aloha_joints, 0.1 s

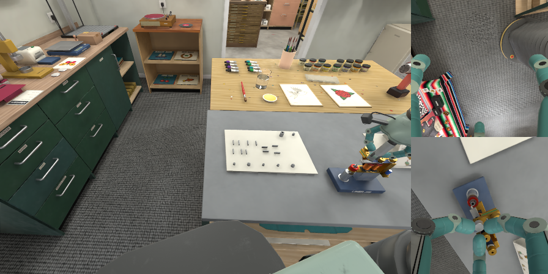R joints 90 107 -82 107 127 -112 109, 261 -611 156, 9 -3 -100, 31 -95 6, 14, tips 0 -15 132, 13 7 133, -13 7 132. L joints 3 135 5 99 -79 109 -115, 336 443 398, 0 0 -100, 0 -100 0, 142, tips 0 82 147, 71 -41 147, -71 -41 147. Torso joints 408. Base. Head -18 45. Camera 100 -26 565, 67 -22 -71, -31 -95 0
[0.053, 2.362, 0.084, 1.735, -1.379, 1.902, -2.007, 1.00, 0.000, 0.082, 0.147, 0.071, -0.041, 0.147, -0.071, -0.041, 0.147, 1.568, 1.868, -1.437, 1.870, 2.219, -1.958, 1.898, 0.10, 0.000, -0.015, 0.132, 0.013, 0.007, 0.133, -0.013, 0.007, 0.132, 0.408, 0.000, 0.000, 0.000, -0.316, 0.786]

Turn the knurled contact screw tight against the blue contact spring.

[0.053, 2.366, 0.084, 1.729, -1.378, 1.908, -2.013, 1.00, 0.000, 0.082, 0.147, 0.071, -0.041, 0.147, -0.071, -0.041, 0.147, 1.638, 1.877, -1.477, 1.882, 2.215, -1.980, 1.322, 0.10, 0.000, -0.015, 0.132, 0.013, 0.007, 0.133, -0.012, 0.007, 0.132, 0.405, 0.000, 0.000, 0.000, -0.314, 0.786]
